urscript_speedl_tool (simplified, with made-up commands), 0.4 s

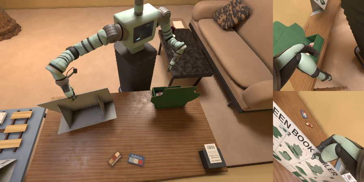R -370 675 390, -5 98 18, 31 19 -93, 0, tips 13 34 104, 18 43 104, 4 43 104. L 331 866 814, 0 100 0, 52 0 85, 67, tips 13 1 105, 18 -79 106, 4 -79 105. Base. Camera 1769, 1 84 54, 100 -2 0

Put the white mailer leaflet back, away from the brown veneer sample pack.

right: speedl(in_tool([-0.051, -0.015, 0.054, 0.01, -0.01, -0.03]), a=5)
right: rq_move(255)
right: set_thumb([0.000, 0.000, 0.000])
right: set_index([0.000, 0.000, 0.000])
right: set_middle([0.000, 0.000, 0.000])
left: speedl(in_tool([0.000, 0.000, 0.000, 0.00, 0.00, 0.00]), a=5)
left: rq_move(42)
left: set_thumb([0.000, 0.000, 0.000])
left: set_index([0.000, 0.000, 0.000])
left: set_middle([0.000, 0.000, 0.000])
set_base([0.000, 0.000, 0.000])
